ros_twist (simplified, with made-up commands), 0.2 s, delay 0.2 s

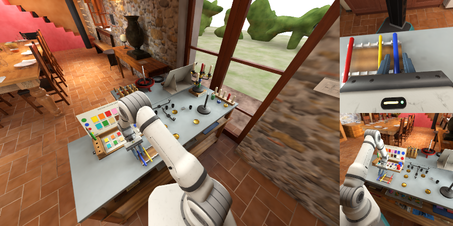R 380 278 30, -61 -35 -71, -50 87 -1, 31. Base. Camera 6 138 745, 72 -11 -68, -15 -99 0

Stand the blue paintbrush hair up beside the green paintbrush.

twist: {linear: {x: -0.001, y: 0.000, z: -0.002}, angular: {x: 0.00, y: 0.00, z: 0.00}}
gripper: {position: 0.000}
cmd_vel: {linear: {x: 0.000, y: 0.000}, angular: {z: 0.00}}
